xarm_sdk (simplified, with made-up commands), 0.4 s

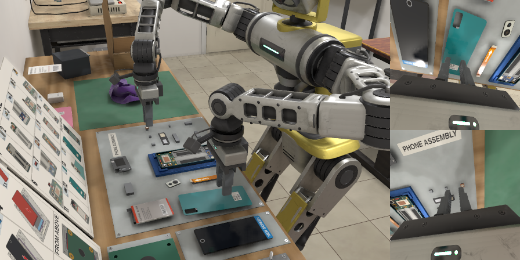R 423 -134 45, 0 1 -100, -9 -100 -1, 19. L 359 232 49, 0 0 -100, -9 -100 0, 23. Base. Camera 694 853 596, -34 -80 -50, -92 39 0
right.set_servo_cartesian([423.0, -133.6, 45.3, -179.7, -0.1, -5.2])
right.set_gripper_position(147)
left.set_servo_cartesian([358.7, 232.5, 49.5, 179.9, 0.1, -5.2])
left.set_gripper_position(178)
base.move(0.0, 0.0, 0.0)

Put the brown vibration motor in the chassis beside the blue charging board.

right.set_servo_cartesian([421.2, -152.8, 40.0, -180.0, 0.0, -5.1])
left.set_servo_cartesian([358.8, 232.7, 49.6, 179.8, 0.1, -5.1])
base.move(0.1, -0.1, 0.0)
